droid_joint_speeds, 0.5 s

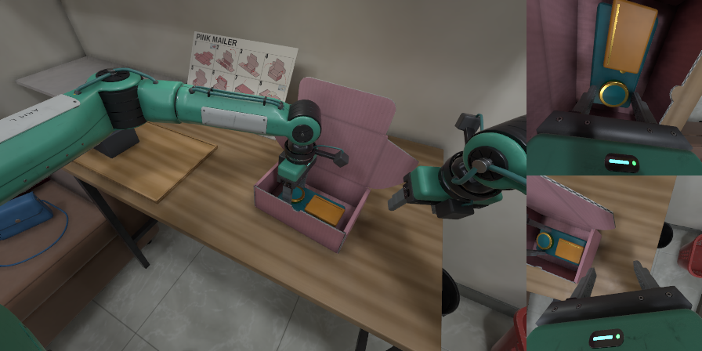R joints 118 53 -118 107 -85 60 -154, 629 -259 156, 33 18 -93, 45 -89 -1, 71. L joints 89 13 -95 80 90 -85 -25, 633 -13 45, 0 0 -100, -100 4 0, 66. Torso joints 516. Base. Camera 228 -169 523, 61 38 -70, 53 -85 0

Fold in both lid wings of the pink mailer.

[0.01, 0.00, 0.01, 0.00, 0.01, 0.01, 0.00, 0.36, 0.20, 0.40, 0.19, 0.37, 0.12, 0.05, 0.37, 0.43, -0.006, 0.000, 0.000, 0.000]
